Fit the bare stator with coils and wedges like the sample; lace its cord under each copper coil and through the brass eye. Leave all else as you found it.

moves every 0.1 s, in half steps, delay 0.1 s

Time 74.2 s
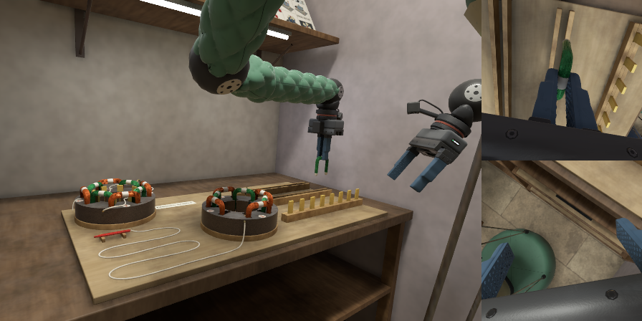C509 R591532410446584505510501600110e703526321 L569531493500600500553500415011e486474396

L431496413500520500500
L432500411498520499500
L434498412498520499500
L434498412500520500500
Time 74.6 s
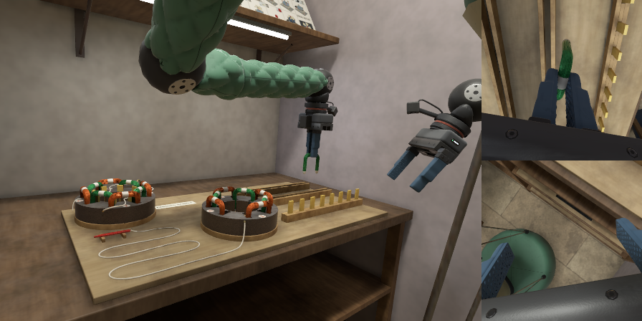C509 R590532410446584505510500599110e703527321 L555529476500600501540500408011e467477385

L433500414499518502500e422496440
L433500414497518501500e423492439
L433498414498520499500e425492435
L430500410500520500500e425492428
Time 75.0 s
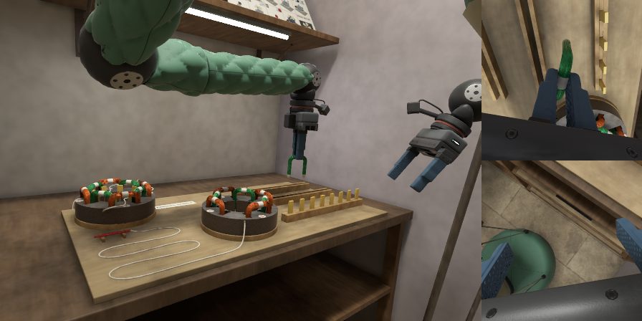C509 R591532410446584505510500599110e703526321 L541529457500600500526500404011e449476371

L433498414500518500500e432488430
L431498413498520499500
L433498414498520499500
L434498415500518500500
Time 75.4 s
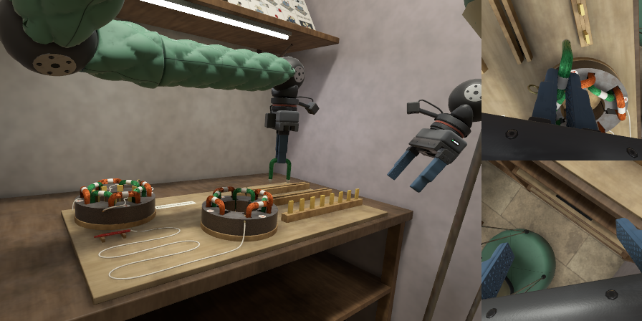C509 R591532410446584505510500600110e703526321 L526529438500600500511500401011e432474354

L435498413499518502500
L434498412499520502500
L436498416500520500500
L440500421500518500500
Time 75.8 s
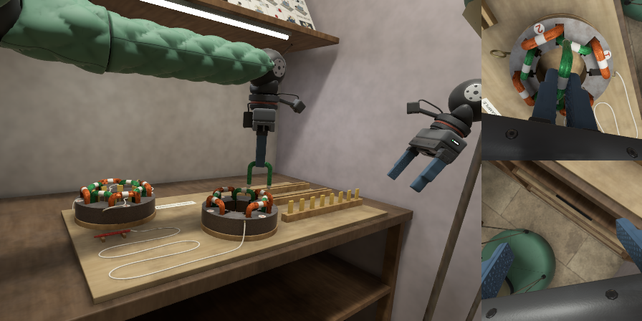C509 R590532410446584505510500600110e703526321 L511529419500600500497500400011e418469335

L454514440498514499500
L467530459498510499500
L486536478499506502500
L499532494
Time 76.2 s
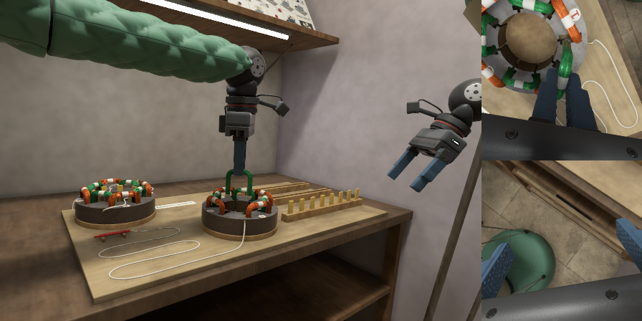C509 R590532410446584505510500599110e703527321 L500533406501600500486500401011e411465319

L503518499
hold
hold
hold
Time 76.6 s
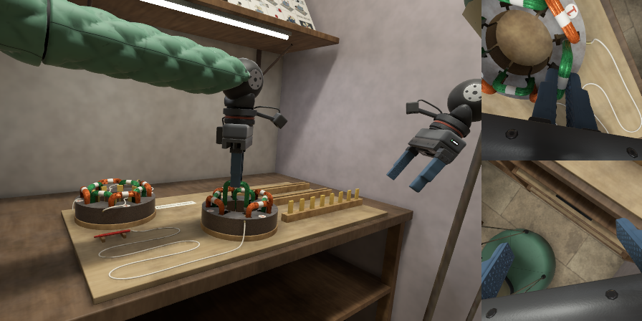C509 R590532410446584505510500600110e703527321 L500537405500600500485500401011e411466318

hold
L503498499
L504498501
hold
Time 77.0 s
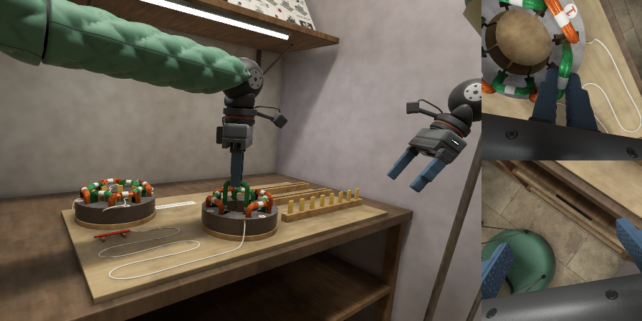C509 R590532410446584505510500600110e703527321 L500537405500600500485500401011e411466318

hold
hold
L503502499
L503508499
